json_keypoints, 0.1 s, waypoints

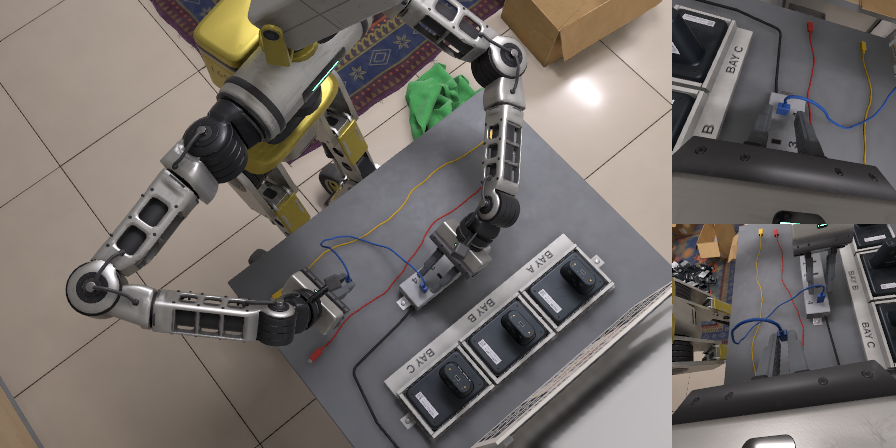R 328 -241 166, 9 70 -71, 99 -13 0, 12. L 441 -112 63, -17 -71 -69, -97 24 0, 31. Base. Camera 570 -478 1446, -24 24 -94, 79 61 -5
{"right": {"points": [316.3, -325.0, 250.7, 311.8, -238.8, 165.9, 343.3, -243.0, 165.9]}, "left": {"points": [461.7, -27.8, 145.6, 416.1, -106.2, 63.1, 465.4, -118.6, 63.3]}, "base": [0.0, 0.0, 0.000]}

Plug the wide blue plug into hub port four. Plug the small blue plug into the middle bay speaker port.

{"right": {"points": [335.7, -312.9, 254.9, 336.8, -228.3, 169.2, 356.6, -230.8, 169.3]}, "left": {"points": [464.7, -12.4, 161.4, 418.6, -91.1, 79.4, 467.9, -103.6, 79.4]}, "base": [-0.1, 0.0, 0.000]}
